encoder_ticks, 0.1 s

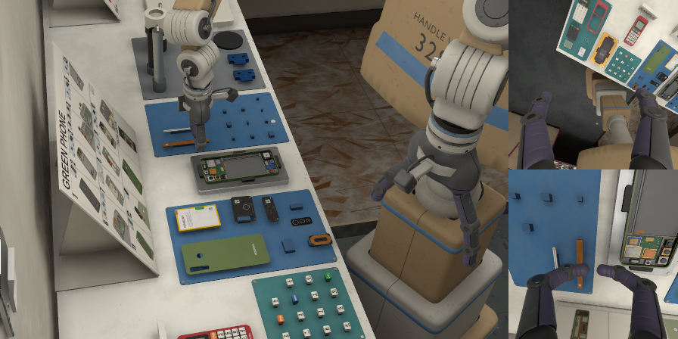R joints 44 74 -85 98 -56 -20 48, 225 -499 34, -5 -7 -100, 49 87 -8, 9, tips 0 -13 130, 0 13 130. L joints 129 11 -107 90 -82 38 -104, 386 136 417, 0 0 -100, 0 -100 0, 126, tips 0 75 146, 0 -74 147. Torso joints 596. Base. Camera 1002 404 1096, -53 -49 -69, -72 69 6
2551,2893,1085,3166,1414,1825,2598,9,0,-13,130,0,13,130,3517,2170,830,3068,1118,2480,864,126,0,75,146,0,-74,147,596,0,0,2048

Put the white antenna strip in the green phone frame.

2529,2933,1084,3086,1470,1898,2497,9,0,-13,130,0,13,131,3517,2170,829,3067,1118,2480,862,126,0,75,146,0,-74,147,596,0,0,2048
